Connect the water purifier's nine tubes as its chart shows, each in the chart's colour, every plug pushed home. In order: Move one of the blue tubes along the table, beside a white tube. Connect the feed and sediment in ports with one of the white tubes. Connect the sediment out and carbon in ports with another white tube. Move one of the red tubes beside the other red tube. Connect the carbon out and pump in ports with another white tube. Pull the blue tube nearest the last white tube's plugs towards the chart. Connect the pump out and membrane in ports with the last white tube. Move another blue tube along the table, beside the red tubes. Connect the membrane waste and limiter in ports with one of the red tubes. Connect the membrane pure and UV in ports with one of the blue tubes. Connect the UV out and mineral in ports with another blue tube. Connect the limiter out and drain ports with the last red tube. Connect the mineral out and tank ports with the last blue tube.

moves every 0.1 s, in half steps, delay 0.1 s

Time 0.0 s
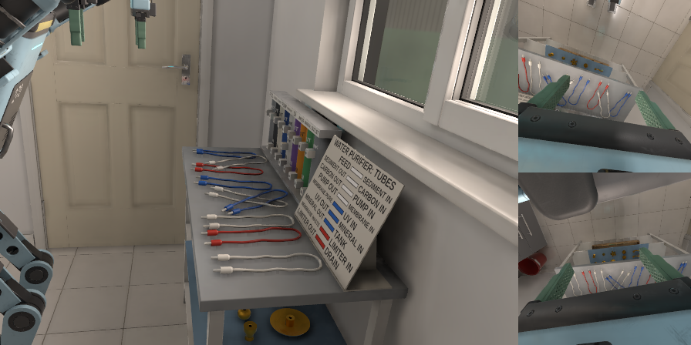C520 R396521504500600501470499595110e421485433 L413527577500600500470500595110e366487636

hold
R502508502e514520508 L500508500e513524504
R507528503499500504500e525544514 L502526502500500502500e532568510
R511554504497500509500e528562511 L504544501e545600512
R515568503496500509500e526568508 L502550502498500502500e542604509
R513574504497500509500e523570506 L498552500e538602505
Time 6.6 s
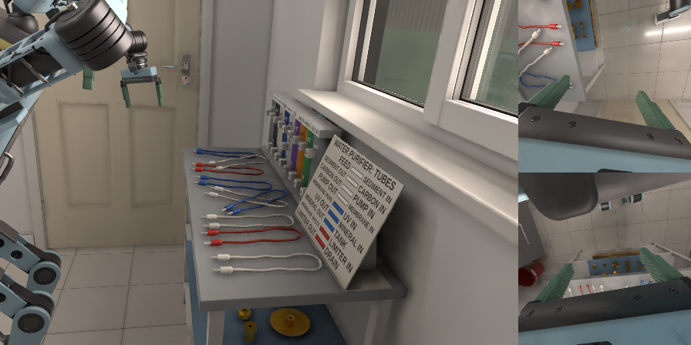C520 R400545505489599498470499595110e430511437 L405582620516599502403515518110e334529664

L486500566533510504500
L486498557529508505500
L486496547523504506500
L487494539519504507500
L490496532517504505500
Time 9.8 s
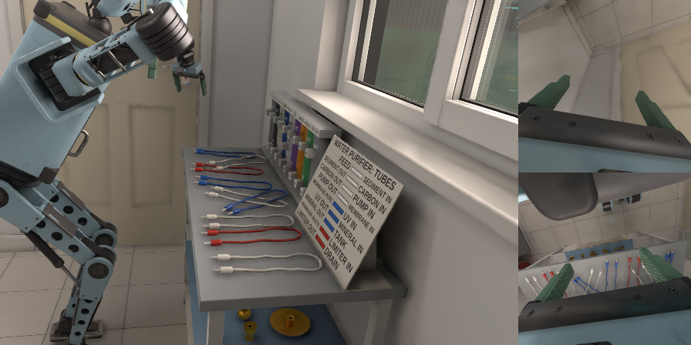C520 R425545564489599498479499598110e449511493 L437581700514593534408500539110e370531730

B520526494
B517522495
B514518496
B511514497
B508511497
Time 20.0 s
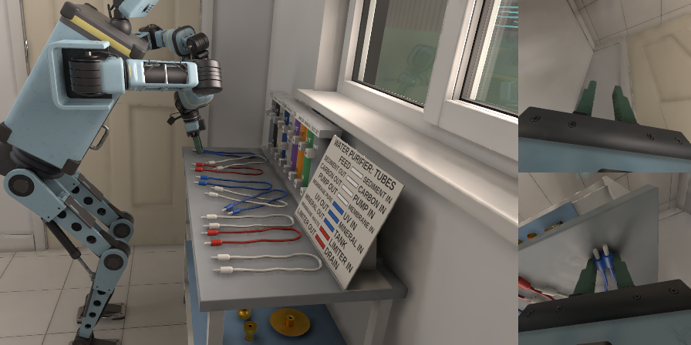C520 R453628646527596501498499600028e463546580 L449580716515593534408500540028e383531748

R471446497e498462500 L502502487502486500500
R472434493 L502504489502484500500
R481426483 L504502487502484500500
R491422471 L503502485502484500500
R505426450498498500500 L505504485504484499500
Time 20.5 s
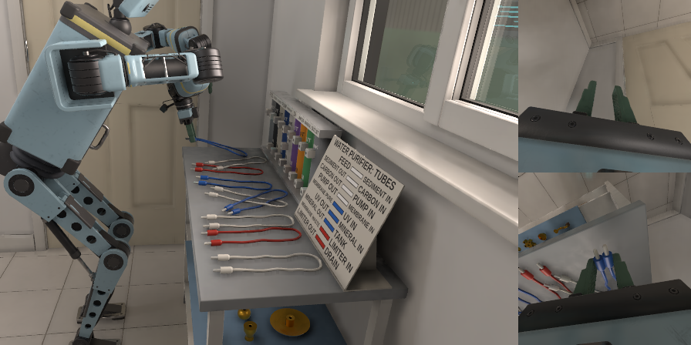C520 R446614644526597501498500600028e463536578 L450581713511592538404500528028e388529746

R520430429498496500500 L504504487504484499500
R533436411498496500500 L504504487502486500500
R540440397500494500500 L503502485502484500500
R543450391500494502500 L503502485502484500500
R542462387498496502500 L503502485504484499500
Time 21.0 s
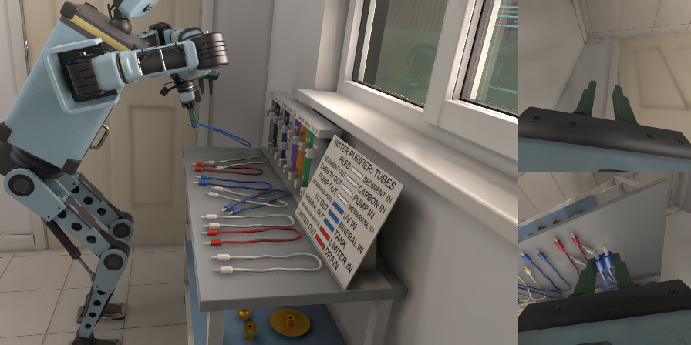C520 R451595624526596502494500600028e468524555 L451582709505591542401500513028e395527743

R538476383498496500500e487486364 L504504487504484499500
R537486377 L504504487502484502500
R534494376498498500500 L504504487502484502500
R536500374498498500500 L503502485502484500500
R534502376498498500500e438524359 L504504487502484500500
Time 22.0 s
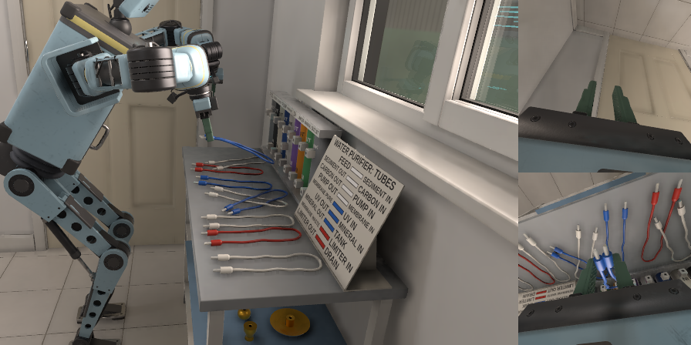C520 R470589557526597503488500599028e441531481 L452583702492588547401500483028e408523735

R534500376498498500500 L504502487502484502500e521492482
R535500378498498500500 L504504487502484500500e519492482
R531502389 L504504487502486500500e516496487
R525502404498498498500 L502502489502488502500
R520500431498498498500 L501502494500492502500
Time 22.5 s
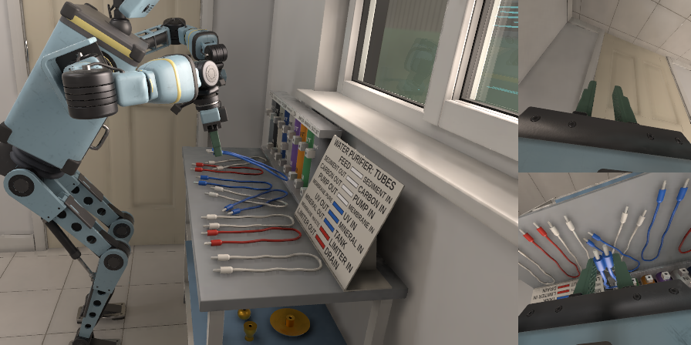C520 R479589525525597504486499599028e415543465 L453584699485587547405500469028e413521731

R513498459 L501502496500496500500
R507498481
R501500494500500500500 L500500500500498500500
hold
R500500502
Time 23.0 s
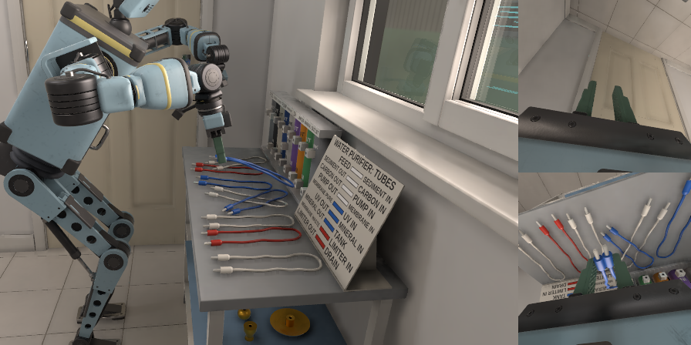C520 R482589514526597504485500599028e409545463 L454584697482587547407500464028e414521729

hold
hold
hold
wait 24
B500499500
B500498500
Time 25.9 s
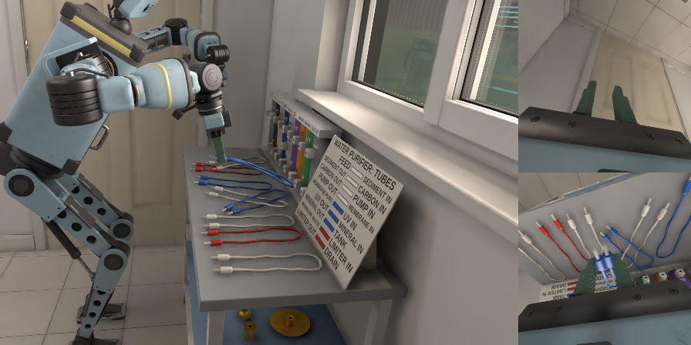C520 R482589514526597504485500599028e409545463 L454584697482587546407500464028e414521729

B500496500
B500495500
B500494500
B500492500
B500491500
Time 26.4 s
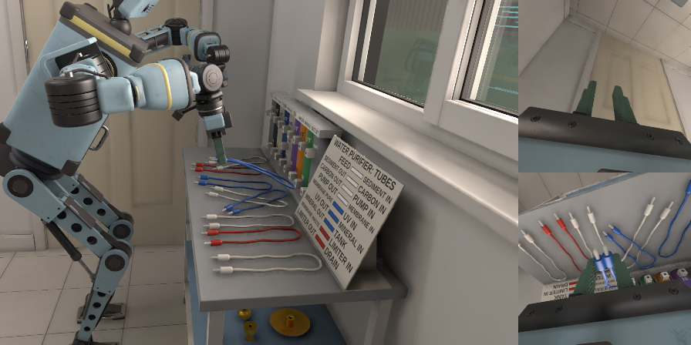C520 R482589511526597504485500599028e410545461 L454584695482587546407500464028e415521727

B500491500
B500490500
B500490500
B500490500
B500490500
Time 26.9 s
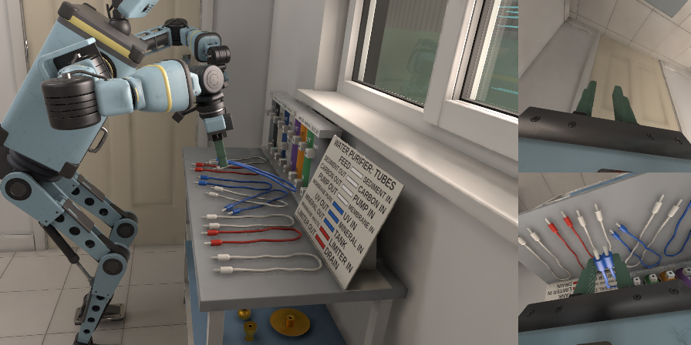C520 R483589506526597504485500599028e411545456 L455584690482587546407500464028e416521722

B500491500
B500492500
B500493500
B500494500
B500495500
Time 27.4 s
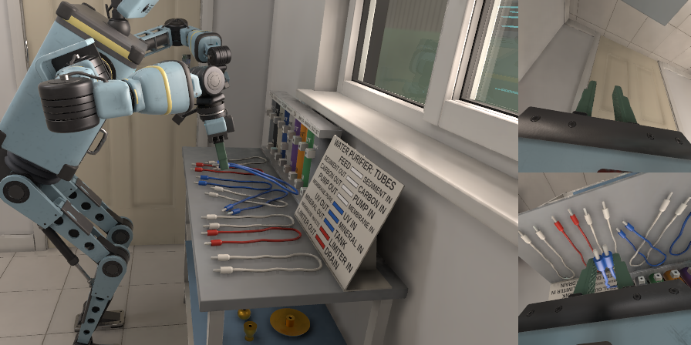C520 R484589502526597504485500599028e412545451 L456584685482587546407500464028e417521718

hold
hold
B500499500
B500497500
B500496500
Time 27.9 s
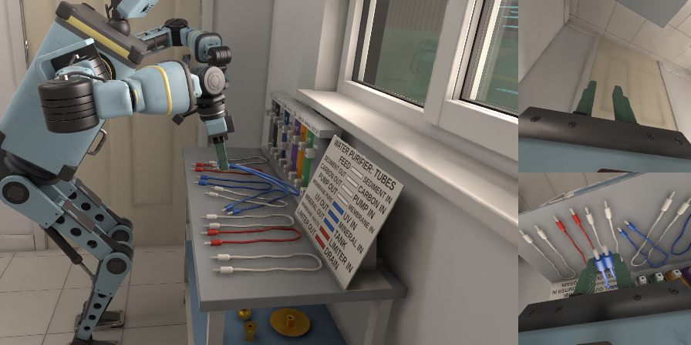C520 R484589501526597504485500599028e412545450 L456584684482587546407500464028e417521716

B500495500
B500493500
B500492500
B500491500
B500490500
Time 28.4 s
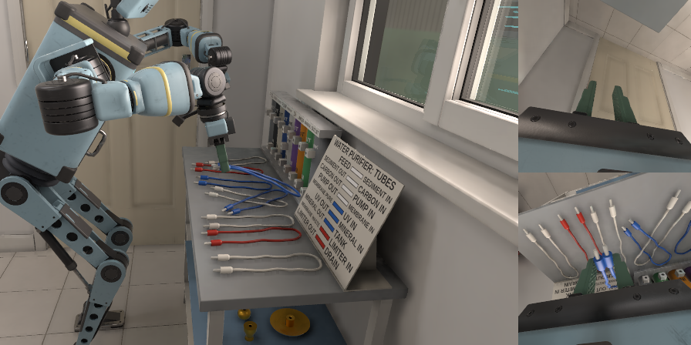C520 R485589497526597504485500599028e412545447 L457584681482587546407500464028e418521713

B500490500
B500490500
B500490500
B500490500
B500491500
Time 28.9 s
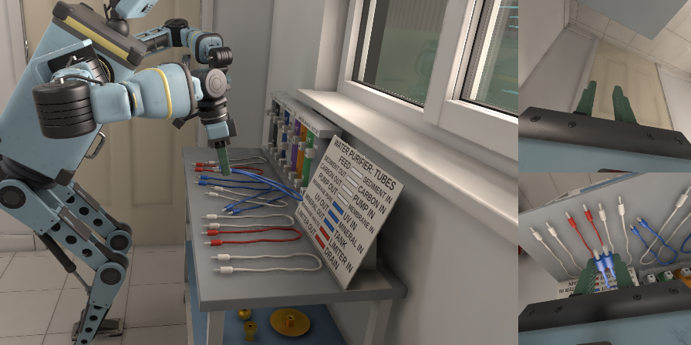C520 R486589492526597504485500599028e413545442 L458584675482587546407500464028e419521708

B500492500
B499493500
B499494500
B500496500
B501498500
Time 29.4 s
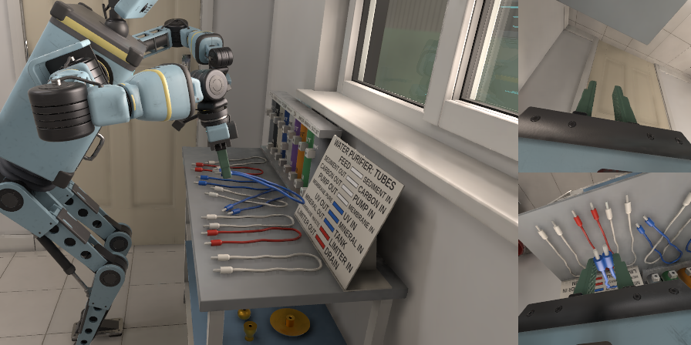C520 R487589488526597504485500599028e414545437 L458584671482587546407500464028e419521704

hold
B500499500
B499497500
B500496500
B500495500
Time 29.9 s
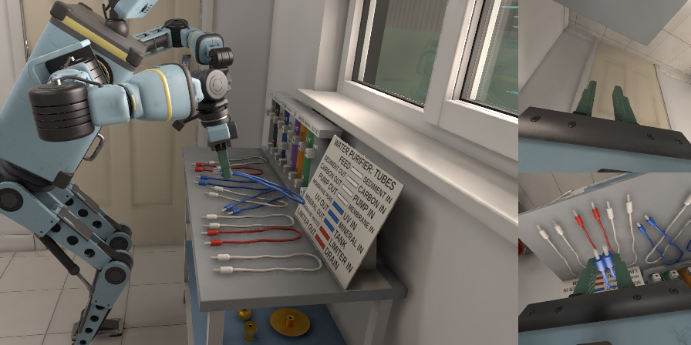C520 R487589487526597504485500599028e414545436 L459584670482587546407500464028e420521703

B500493500
B500492500
B500491500
B500490500
B500490500
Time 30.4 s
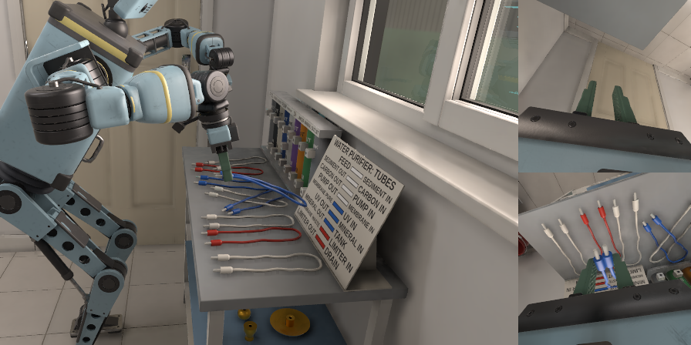C520 R488589483526597504485500599028e415545433 L459584666482587546407500464028e420521699

B500490500
R500500500 B500490500
B500490500
B500491500
B500492500
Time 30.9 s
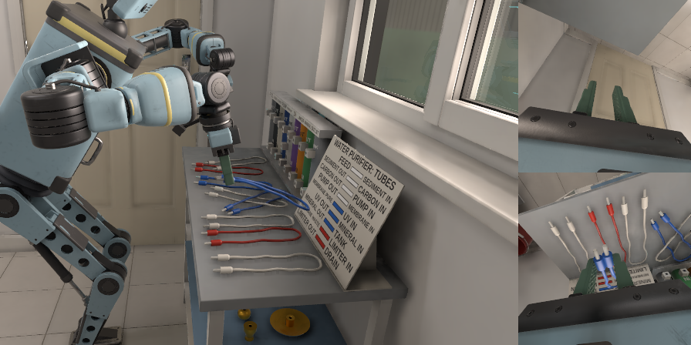C520 R489589477526597504485500599028e416545427 L460584661482587546407500464028e421521693

B500493500
B500494500
B500496500
hold
B500499500
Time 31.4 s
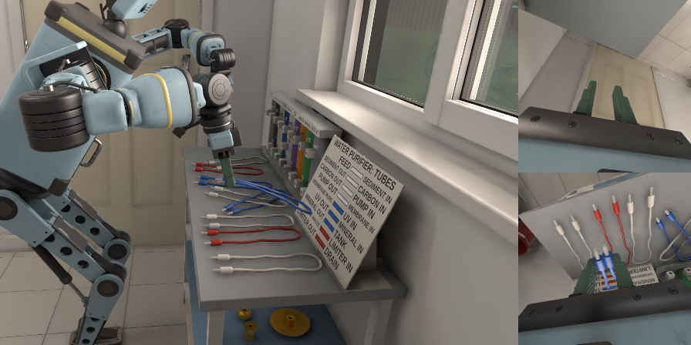C520 R489589474526597504485500599028e417545424 L461584658482587547407500464028e422521690

hold
B500498500
B500496500
B500494500
B500492500
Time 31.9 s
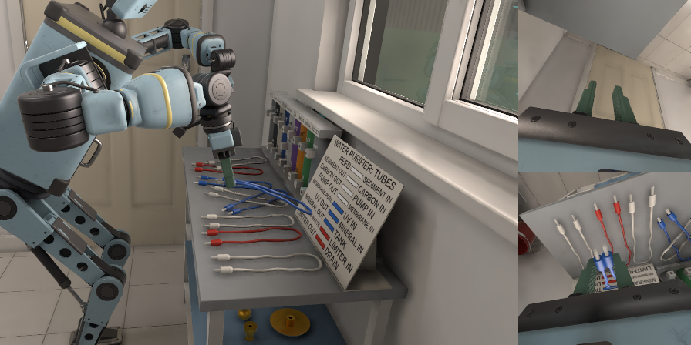C520 R490589473526597504485500599028e417545423 L461584657482587546407500464028e422521689

B500491500
B500491500
B500491500
B500490500
B500490500
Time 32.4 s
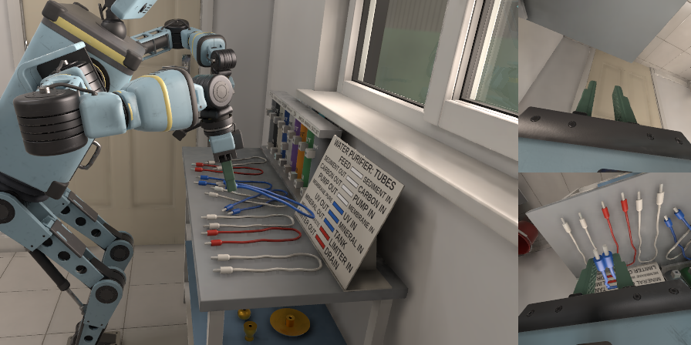C520 R491589468526597504485500599028e418545418 L462584652482587546407500464028e423521684

B500490500
B500490500
B500491500
B500492500
B500493500
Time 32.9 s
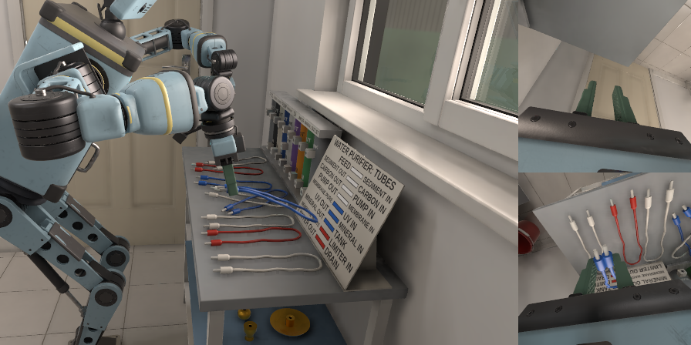C520 R492589463526597504485500599028e419545413 L463584647482587546407500464028e424521679

B500495500
B500497500
B500498500
hold
B500498500
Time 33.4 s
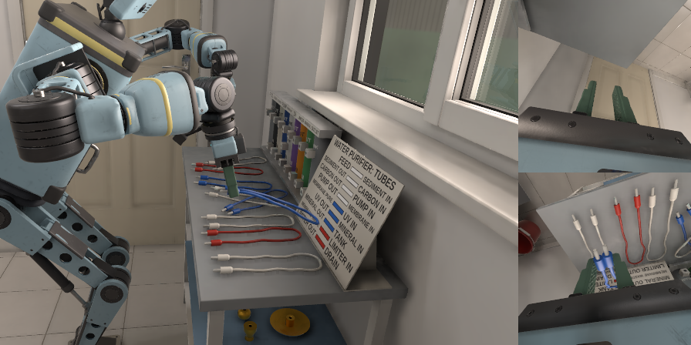C520 R492589461526597504485500599028e419545411 L464584645482587546407500464028e425521677

B500497500
B500496500
B500494500
B500493500
B500492500
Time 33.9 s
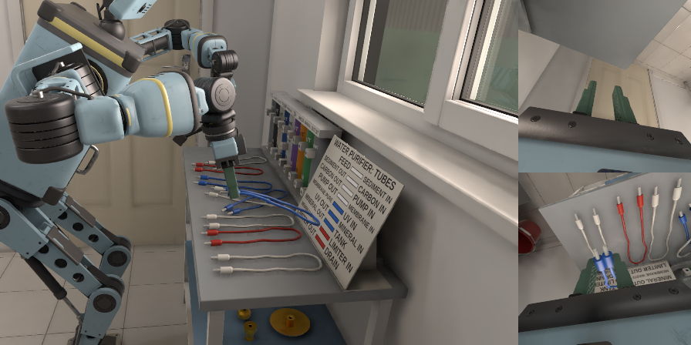C520 R492589459526597504485500599028e420545409 L464584643482587546407500464028e425521675

B500491500
B500490500
B500489500
B500489500
B500490500
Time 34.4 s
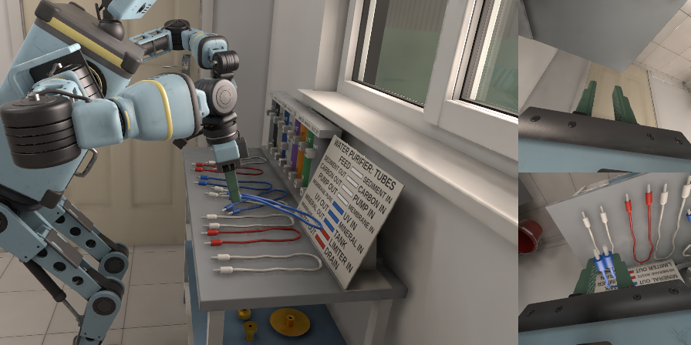C520 R493589454526597504485500599028e421545404 L465584637482587546407500464028e426521670

B500491500
B500492500
B500493500
B500494500
B500495500
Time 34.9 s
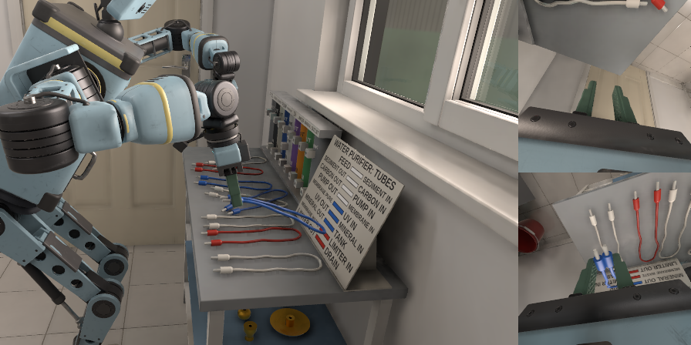C520 R494589449526597504485500599028e422545399 L466584633482587546407500464028e427521665

B500496500
hold
hold
B500499500
B500497500
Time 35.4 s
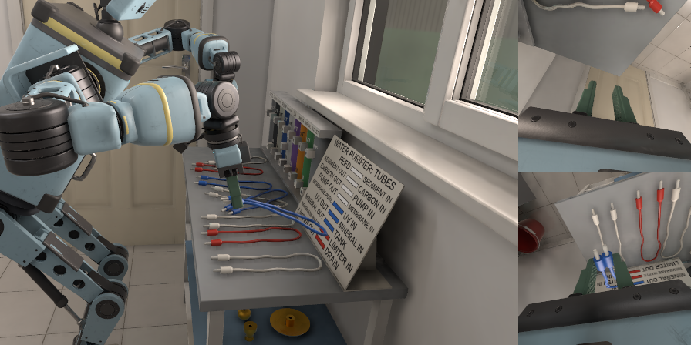C520 R494589448526597504485500599028e422545397 L466584632482587546407500464028e427521664

B500495500
B500493500
B500492500
B500491500
B500491500
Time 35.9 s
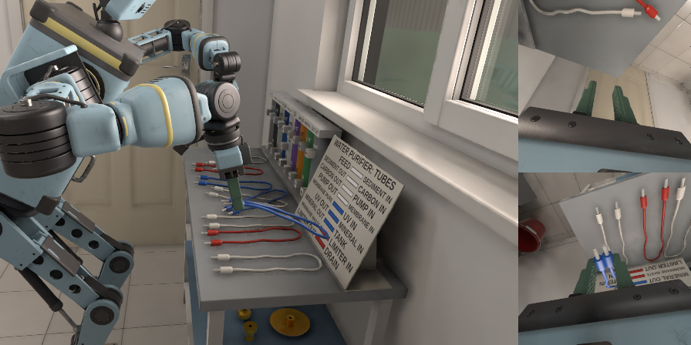C520 R495589445526597504485500599028e422545395 L467584628482587546407500464028e428521661

B500490500
B500490500
B500490500
B500490500
B500491500
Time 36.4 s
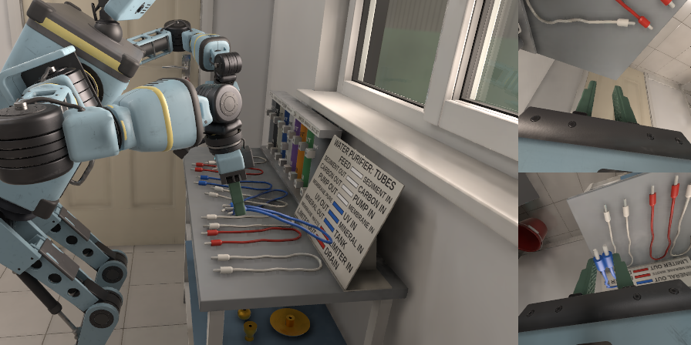C520 R496589439526597504485500599028e423545389 L468584623482587546407500464028e429521656

B500491500
B500492500
B500494500
B500495500
B500496500
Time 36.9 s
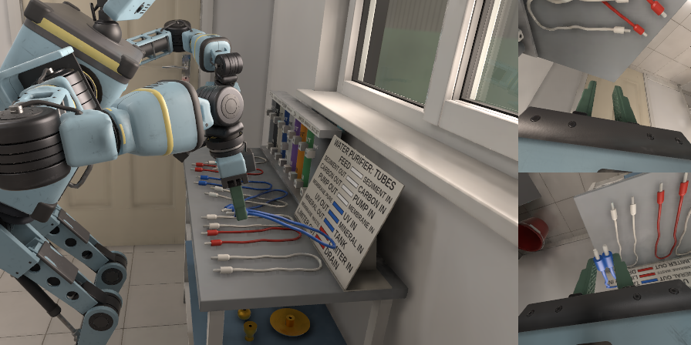C520 R497589435526597504485500599028e424545385 L469584619482587547407500464028e429521651

hold
hold
B500498500
hold
hold
